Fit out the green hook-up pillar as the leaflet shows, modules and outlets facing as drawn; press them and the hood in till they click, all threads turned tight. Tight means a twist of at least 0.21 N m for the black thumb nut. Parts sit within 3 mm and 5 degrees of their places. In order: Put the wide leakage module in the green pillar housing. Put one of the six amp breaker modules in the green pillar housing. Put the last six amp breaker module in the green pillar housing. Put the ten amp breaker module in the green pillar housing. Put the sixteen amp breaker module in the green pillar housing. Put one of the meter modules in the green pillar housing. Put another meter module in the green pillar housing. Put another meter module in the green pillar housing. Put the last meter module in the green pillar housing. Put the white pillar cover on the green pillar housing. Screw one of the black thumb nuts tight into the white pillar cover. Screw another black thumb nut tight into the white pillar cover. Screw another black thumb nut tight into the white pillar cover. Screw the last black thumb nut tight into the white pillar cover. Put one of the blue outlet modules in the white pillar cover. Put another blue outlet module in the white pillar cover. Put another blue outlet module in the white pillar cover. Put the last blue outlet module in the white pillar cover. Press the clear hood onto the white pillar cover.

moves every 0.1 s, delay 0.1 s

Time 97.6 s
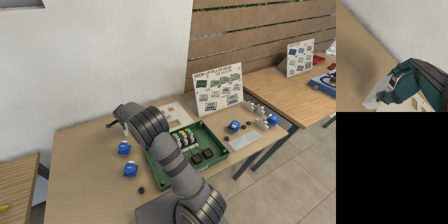C545 R435659387500600500458500591039t513509604i517561605m504561605e490572311

R493428483
R489435472499499499500
R482453457
R478471446
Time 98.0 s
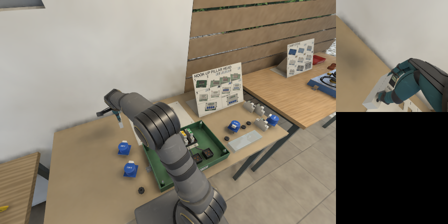C545 R433636383500600500457500590039t513509604i517561605m504561605e496564304

R478487446
R482495455
R489498472
R495499486
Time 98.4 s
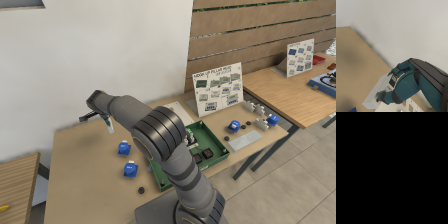C545 R427629367501600500457501590039t513509604i517561605m504561605e497559296

hold
hold
hold
hold
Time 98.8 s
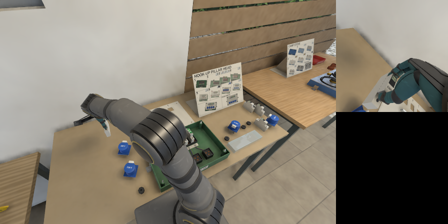C545 R425629363501600499457501590039t513509604i517561605m504561605e497559294

B499496500
B496488500
B494478500
R503498500500500501500 B491469500
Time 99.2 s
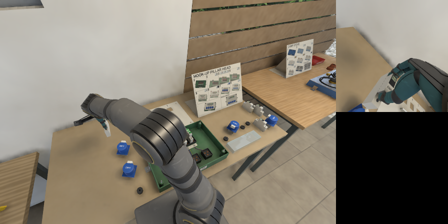C545 R426629364501600499457501590039t513509604i517561605m504561605e497559294

B489461500
R501499500 B487454500
Rt500524496m500491498 B485448500
B483443500
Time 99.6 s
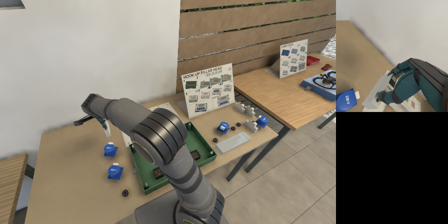C545 R425629363500600499457501590039t513509604i517561605m504561605e495559293

B482438500
B481434500
B480432500
B480432500
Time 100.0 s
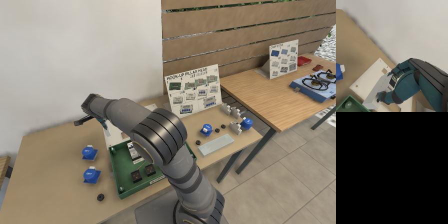C545 R425629363500600499457501590039t512509604i517561605m503561606e494559293

B480432500
B481434500
B482437500
B483441500
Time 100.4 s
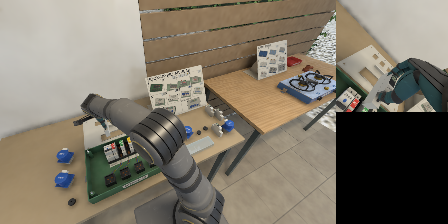C545 R425629363500600499457501590039t512509604i517561605m503561606e493559293

B484446500
B486453500
B489460500
B491468500
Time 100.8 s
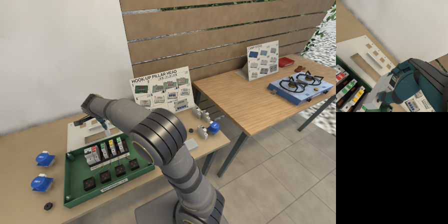C545 R425629363500600499457501590039t512509604i517561605m503561606e494559293

B493477500
B496486500
hold
hold
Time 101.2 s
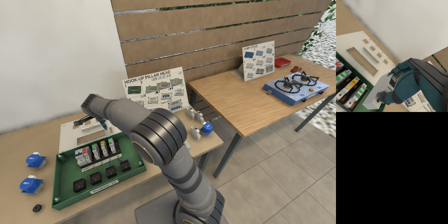C545 R425629363500600499457501590039t512509604i517561605m503561606e496559294

hold
hold
Rt502524496
hold
